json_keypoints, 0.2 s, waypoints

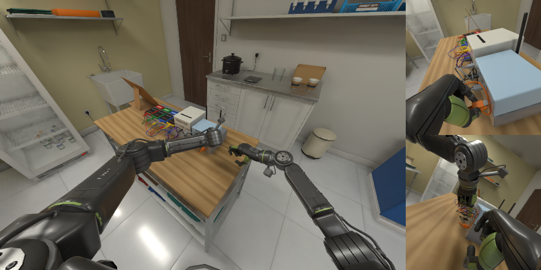R 582 2 108, 9 58 -81, 39 73 57, 17, tips 17 24 106, 17 70 107, 6 43 74, -10 40 66, -21 39 59. L 648 169 110, 45 -10 -89, -28 -96 -3, 2, tips 14 -35 124, 16 -58 125, 6 -45 63, -10 -43 56, -22 -42 51. Base. Head 16 39. Camera 108 23 628, 75 21 -63, 27 -96 0
{"right": {"points": [571.2, -67.7, 205.1, 574.8, -11.7, 97.4, 589.4, 15.5, 118.5], "thumb": [17.0, 24.4, 106.4], "index": [17.4, 70.1, 107.3], "middle": [6.4, 43.4, 73.8], "ring": [-9.8, 40.3, 65.9], "little": [-21.3, 38.9, 59.5]}, "left": {"points": [594.2, 180.8, 216.3, 645.0, 158.6, 109.3, 650.9, 179.3, 110.0], "thumb": [14.0, -35.0, 123.9], "index": [15.8, -58.1, 125.4], "middle": [6.4, -44.9, 63.1], "ring": [-9.7, -43.2, 55.7], "little": [-21.8, -42.0, 50.7]}, "base": [0.0, 0.0, 0.000], "head": [0.273, 0.681]}

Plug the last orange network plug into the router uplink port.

{"right": {"points": [571.2, -67.8, 204.9, 574.9, -11.7, 97.3, 589.5, 15.4, 118.4], "thumb": [16.9, 23.7, 106.8], "index": [17.0, 70.7, 107.2], "middle": [6.6, 42.8, 73.5], "ring": [-9.9, 40.4, 65.4], "little": [-20.7, 39.2, 59.1]}, "left": {"points": [596.3, 181.0, 216.0, 647.3, 159.4, 109.1, 652.9, 178.9, 109.7], "thumb": [20.3, -67.6, 109.0], "index": [23.1, -25.9, 108.4], "middle": [6.3, -44.9, 63.4], "ring": [-9.9, -42.5, 55.8], "little": [-21.5, -42.0, 50.6]}}
